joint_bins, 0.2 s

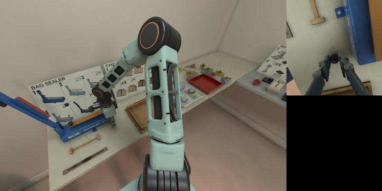R joints 36 40 48 118 -46 42 -49, 453 26 44, 0 0 -100, 100 2 0, 24. Torso joints 350. Base. Camera -10 90 673, 62 -40 -68, -54 -84 0

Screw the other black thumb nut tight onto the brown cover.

140 122 146 120 138 146 93 0 128 128 128 128
